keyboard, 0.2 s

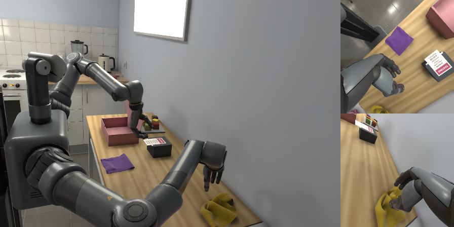R 197 546 810, 1 100 6, 35 -6 93, 41, tips 17 18 123, 26 75 125, 6 75 125, -15 75 121. L -70 457 1081, 71 64 28, 60 -77 23, 29, tips 16 -24 123, 26 -70 125, 6 -70 125, -15 -70 121. Base. Camera 1478, 3 32 95, 100 -9 0

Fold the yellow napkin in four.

R> d14 f5 w3 i1 q7 z2 ring 0 1 0
